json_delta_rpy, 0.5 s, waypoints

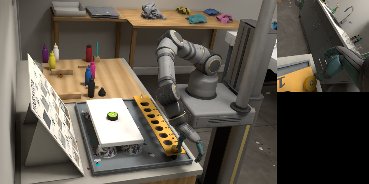R 309 442 61, -1 0 -100, -61 79 0, 55, tips 9 8 104, 18 76 105, 4 76 106. Base. Camera 776 1263 741, -27 -85 -45, -96 26 10

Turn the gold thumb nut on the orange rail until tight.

{"arm": {"position": {"x": 22.7, "y": -8.1, "z": 0.0}, "rotation": {"roll": -0.1, "pitch": -0.3, "yaw": -0.3}, "grip": 0.79, "thumb": {"thumb_x": 1.7, "thumb_y": -8.9, "thumb_z": 0.3}, "index": {"index_x": -0.1, "index_y": 0.2, "index_z": -0.6}, "middle": {"middle_x": 0.1, "middle_y": 0.5, "middle_z": -0.8}}, "base": {"forward": 0.2, "left": 0.3, "turn_left": 0.0}}
